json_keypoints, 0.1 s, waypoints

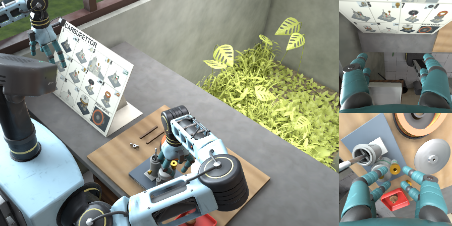R 442 -125 103, 6 -2 -100, 89 -45 6, 29, tips 19 -23 130, 19 22 132, -19 19 130, -19 -19 130. L 371 432 274, 0 0 -100, 0 -100 0, 112, tips 19 66 131, 19 -66 131, -19 -66 131, -19 66 131. Base. Camera -143 -593 1054, 55 48 -69, 69 -73 4
{"right": {"points": [435.1, -121.8, 223.2, 420.4, -113.3, 101.9, 464.1, -135.7, 105.0], "thumb": [18.8, -23.2, 130.4], "index": [18.6, 22.2, 131.5], "middle": [-18.6, 18.9, 130.4], "ring": [-18.6, -18.6, 130.3]}, "left": {"points": [370.8, 432.4, 394.4, 370.6, 366.4, 274.5, 370.6, 498.1, 274.3], "thumb": [18.6, 66.1, 131.0], "index": [18.6, -66.1, 131.0], "middle": [-18.6, -66.1, 131.0], "ring": [-18.6, 66.1, 131.0]}, "base": [0.0, 0.0, 0.000]}

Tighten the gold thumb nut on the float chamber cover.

{"right": {"points": [447.0, -127.1, 222.0, 427.5, -128.9, 100.6, 480.7, -121.7, 103.8], "thumb": [19.1, -26.2, 131.1], "index": [18.6, 22.4, 131.5], "middle": [-18.6, 22.0, 130.9], "ring": [-18.6, -21.7, 130.8]}, "left": {"points": [370.9, 432.7, 394.1, 370.8, 366.7, 274.2, 370.8, 498.4, 274.1]}, "base": [0.2, -0.3, 0.000]}
